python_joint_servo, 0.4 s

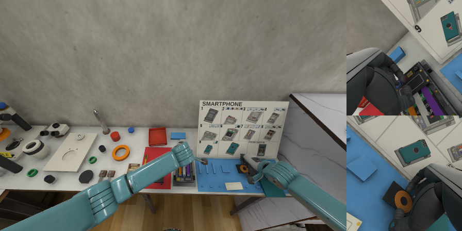R joints 4 50 -27 102 21 -46 38, 419 -339 2, -1 0 -100, 100 2 -1, 24, tips 16 20 107, 17 74 107, 6 44 70. L joints 35 -1 -61 79 -7 -77 62, 469 -38 37, 0 0 -100, -100 0 0, 2, tips 17 -34 107, 18 -59 108, 6 -44 74. Torso joints 369. Base. Camera 130 2 646, 72 2 -70, 3 -100 0
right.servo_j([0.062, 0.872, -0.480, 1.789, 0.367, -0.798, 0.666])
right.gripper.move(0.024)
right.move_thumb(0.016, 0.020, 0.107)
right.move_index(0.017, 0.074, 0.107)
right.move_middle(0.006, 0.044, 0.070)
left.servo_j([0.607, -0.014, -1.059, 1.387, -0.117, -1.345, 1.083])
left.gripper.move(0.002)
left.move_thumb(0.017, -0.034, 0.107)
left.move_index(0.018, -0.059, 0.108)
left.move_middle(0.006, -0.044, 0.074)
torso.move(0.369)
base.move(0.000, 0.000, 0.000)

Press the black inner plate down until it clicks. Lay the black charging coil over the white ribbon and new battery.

right.servo_j([0.061, 0.879, -0.475, 1.814, 0.370, -0.820, 0.673])
right.gripper.move(0.009)
right.move_thumb(0.016, 0.026, 0.106)
right.move_index(0.018, 0.068, 0.106)
right.move_middle(0.006, 0.044, 0.065)
left.servo_j([0.603, 0.011, -1.051, 1.441, -0.107, -1.373, 1.069])
left.move_middle(0.006, -0.043, 0.074)
